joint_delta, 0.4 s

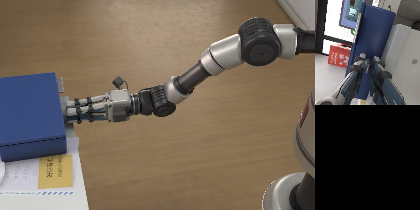R joints -31 85 56 -17 -52 -82, 715 488 881, 71 70 0, 2 -3 -100, 16. Torso joints 36. Camera 106 1214 1845, 31 -64 -70, -86 -50 8

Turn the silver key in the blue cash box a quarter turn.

R511441656504405476514
